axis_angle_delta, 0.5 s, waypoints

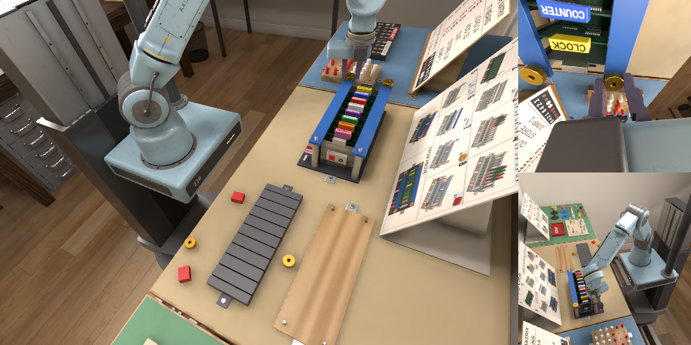R 490 346 112, 1 -1 -100, -95 -31 0, 24. Base. Camera 632 -383 567, -37 53 -76, 88 46 -11

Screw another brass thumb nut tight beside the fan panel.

position: 0.1 -0.3 0.1; rotation: 0.02 -0.02 -1.00 15.6; gripper: 0.0
base: 0.0 0.0 0.0
